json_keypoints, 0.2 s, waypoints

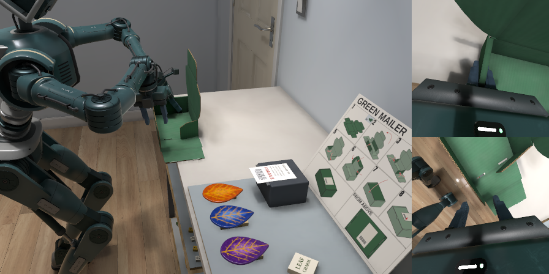R 414 -159 888, 16 9 -98, 93 -34 13, 55. L 528 98 806, 54 -1 -84, -2 -100 0, 9. Base. Camera 328 -1344 1479, 19 85 -49, 98 -22 0
{"right": {"points": [394.6, -169.6, 1005.5, 379.2, -146.7, 882.8, 449.5, -172.0, 892.4]}, "left": {"points": [463.2, 99.4, 907.0, 528.0, 83.4, 806.2, 528.5, 112.5, 806.1]}, "base": [0.0, 0.0, 0.000]}

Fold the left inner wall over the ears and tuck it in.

{"right": {"points": [371.2, -182.0, 1007.8, 377.6, -160.2, 888.6, 408.4, -177.0, 892.4]}, "left": {"points": [461.2, 98.9, 906.0, 526.1, 87.8, 805.2, 526.3, 107.8, 805.1]}}
